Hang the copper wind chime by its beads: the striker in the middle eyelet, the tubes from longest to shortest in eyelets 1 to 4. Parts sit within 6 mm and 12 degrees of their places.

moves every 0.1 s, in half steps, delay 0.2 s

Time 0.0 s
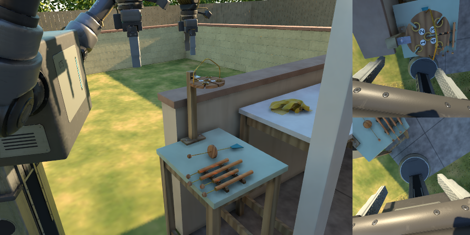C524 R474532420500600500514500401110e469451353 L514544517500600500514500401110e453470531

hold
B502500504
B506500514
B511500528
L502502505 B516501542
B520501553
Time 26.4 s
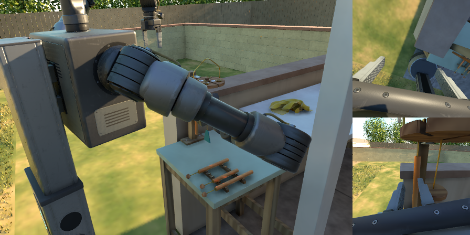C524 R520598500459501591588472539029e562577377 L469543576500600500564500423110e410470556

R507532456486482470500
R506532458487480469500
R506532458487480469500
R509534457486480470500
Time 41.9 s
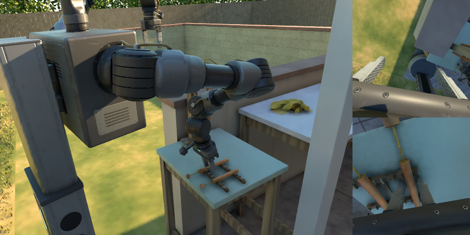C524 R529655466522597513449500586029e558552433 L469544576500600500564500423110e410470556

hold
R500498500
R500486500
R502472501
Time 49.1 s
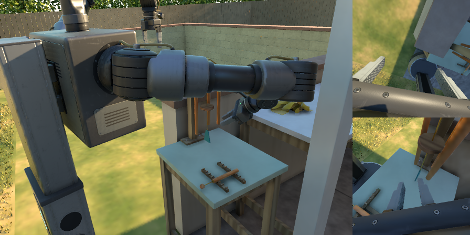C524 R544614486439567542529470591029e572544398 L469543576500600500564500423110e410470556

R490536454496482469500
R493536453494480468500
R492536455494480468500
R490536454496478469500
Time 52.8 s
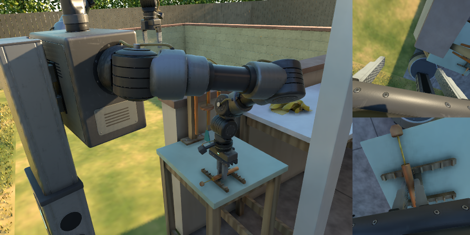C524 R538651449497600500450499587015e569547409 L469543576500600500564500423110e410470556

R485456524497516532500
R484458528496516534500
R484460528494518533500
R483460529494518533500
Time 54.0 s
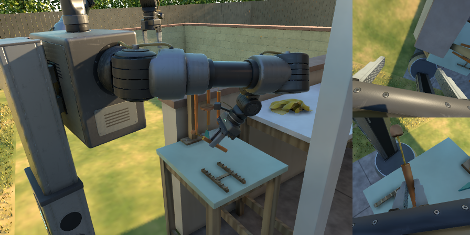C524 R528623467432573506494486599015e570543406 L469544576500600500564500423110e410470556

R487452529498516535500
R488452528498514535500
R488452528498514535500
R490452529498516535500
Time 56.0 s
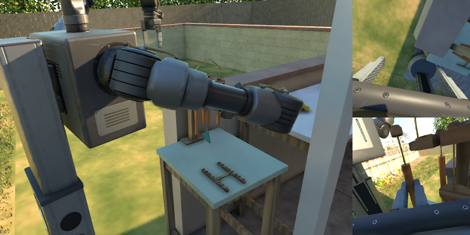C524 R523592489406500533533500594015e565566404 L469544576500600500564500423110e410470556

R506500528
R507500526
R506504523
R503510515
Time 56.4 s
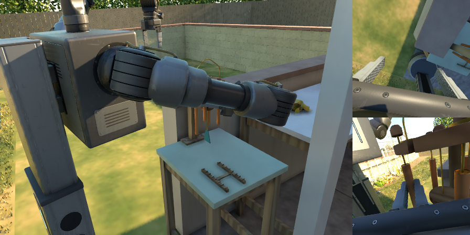C524 R525592494406500533533500594015e565564410 L469543576500600500564500423110e410470556

R501514507
R500512500
R500510500
R500506500
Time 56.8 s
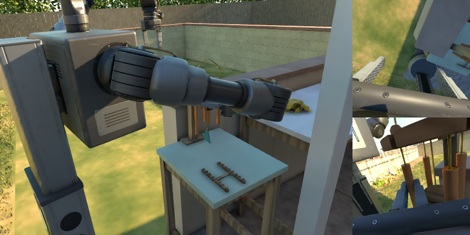C524 R525595497406500533533500594015e563564414 L469544576500600500564500423110e410470556

hold
hold
R500502500500500500514
hold
hold
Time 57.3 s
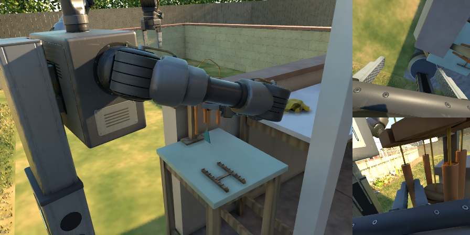C524 R525595497406500533533500594015e563564415 L469543576500600500564500423110e410470556

hold
hold
hold
R512498495
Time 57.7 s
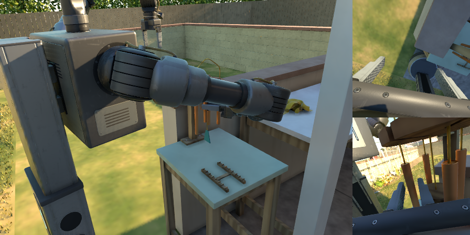C524 R525596497406500533533500594029e563564415 L469544576500600500564500423110e410470556

R531498487
R556500479
R573502472
R577500463
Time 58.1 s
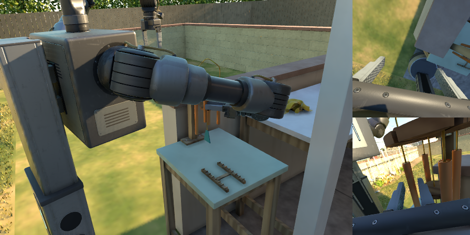C524 R532596495406500533533500594029e564560416 L469544576500600500564500423110e410470556

R567498453
R548498450
R526500455
R510500467
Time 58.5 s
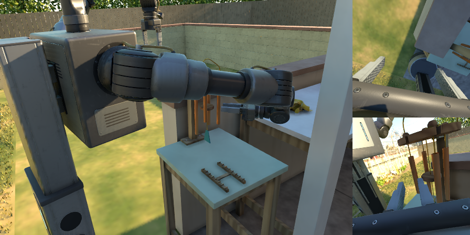C524 R546595485406500533533500594029e566554414 L469544576500600500564500423110e410470556

hold
hold
R499500502
hold
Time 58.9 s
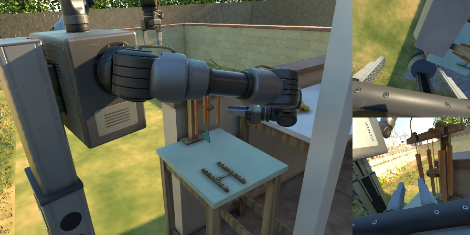C524 R547596481406500533533500594029e568554411 L469543576500600500564500423110e410470556

hold
hold
hold
hold
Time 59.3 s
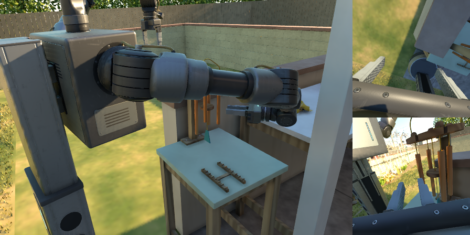C524 R547596481406500533533500594029e567554411 L469543576500600500564500423110e410470556

hold
hold
hold
hold
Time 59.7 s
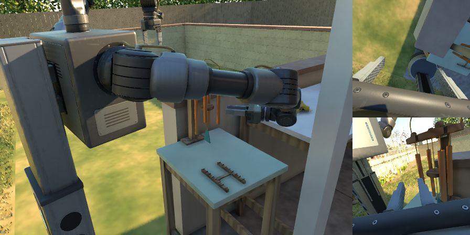C524 R547596481406500533533500594029e567554411 L469544576500600500564500423110e410470556

hold
hold
hold
hold
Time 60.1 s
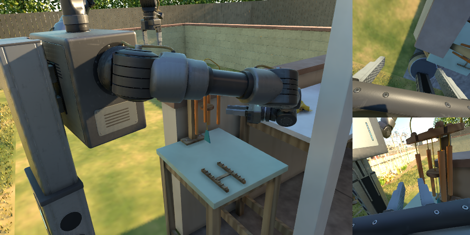C524 R547596481406500533533500594029e567554411 L469543576500600500564500423110e410470556

done
